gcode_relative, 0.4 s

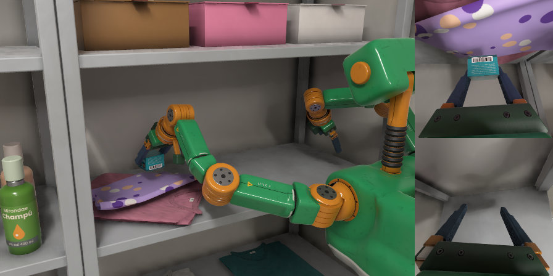R 409 -157 89, 33 -64 -69, -90 0 -44, 80. L 504 421 93, 73 12 -67, -18 98 -1, 56. Camera -501 742 453, 86 -43 -28, -45 -89 -1

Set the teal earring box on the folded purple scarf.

T2 G91 G1 X-15.7 Y36.9 Z-19.9 A-0.1 B0.2 C5.1 S53.9
